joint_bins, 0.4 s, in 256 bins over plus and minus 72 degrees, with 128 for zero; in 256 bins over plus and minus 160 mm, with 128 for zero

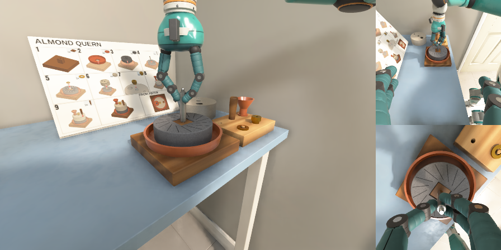R joints 88 66 -55 105 90 -98 -168, 491 -216 933, 0 0 -100, -69 -72 0, 3, tips 0 -10 146, 12 9 147, -12 13 146. L joints 66 62 -3 109 -65 86 -116, 455 143 1131, 7 -83 -56, -100 -8 0, 126, tips 0 75 145, 12 -74 147, -12 -74 147. Torso joints 430. Base. Head -31 22. Camera 182 -48 1002, 80 -48 -37, -51 -86 0

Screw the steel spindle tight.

128 128 128 128 128 128 148 0 128 130 127 128 127 127 128 126 127 128 128 128 128 128 128 128 255 128 128 128 128 128 128 128 128 128 128 128 128 128 128 128
